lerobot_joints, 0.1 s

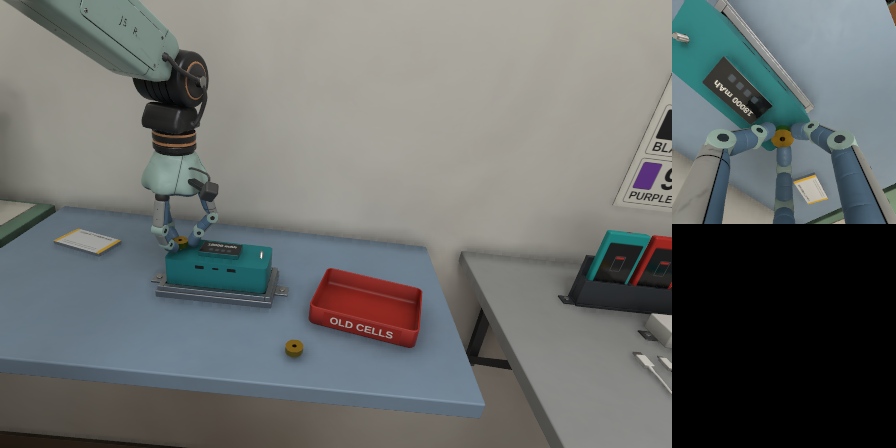R joints 15 31 79 3 60 -123, 538 -144 933, 0 1 -100, -29 96 1, 19, tips 0 -19 146, 15 9 146, -14 8 145. Torso joints 221. Camera -53 -348 1275, 90 -7 -44, -2 -99 12
{"j1.pos": 14.9, "j2.pos": 31.1, "j3.pos": 79.2, "j4.pos": 3.3, "j5.pos": 60.3, "j6.pos": -123.4, "grip.pos": 14, "thumb_x.pos": 0.0, "thumb_y.pos": -19.3, "thumb_z.pos": 145.7, "index_x.pos": 14.7, "index_y.pos": 8.8, "index_z.pos": 145.6, "middle_x.pos": -14.5, "middle_y.pos": 8.4, "middle_z.pos": 145.4, "t1.pos": 221.4}

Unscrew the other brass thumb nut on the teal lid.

{"j1.pos": 15.0, "j2.pos": 30.9, "j3.pos": 79.3, "j4.pos": 3.2, "j5.pos": 60.5, "j6.pos": -152.8, "grip.pos": 4, "thumb_x.pos": 0.0, "thumb_y.pos": -16.3, "thumb_z.pos": 144.7, "index_x.pos": 11.7, "index_y.pos": 6.8, "index_z.pos": 144.6, "middle_x.pos": -11.5, "middle_y.pos": 6.4, "middle_z.pos": 144.4, "t1.pos": 221.5}
